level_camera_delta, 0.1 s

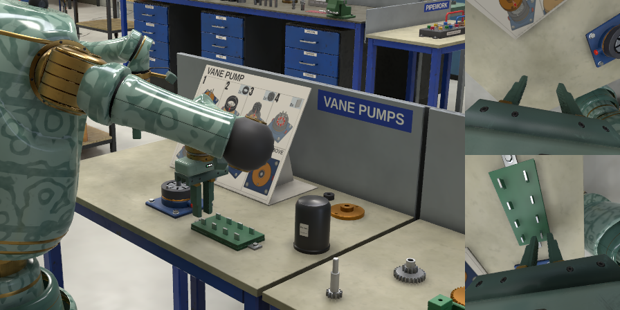R -64 611 1471, 0 100 0, -74 0 -67, 19. L -236 528 1793, 0 100 0, -4 0 -100, 60. Base. Camera 659, 0 31 95, 100 0 0

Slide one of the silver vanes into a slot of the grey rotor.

R501505499 L500500500 B500500500
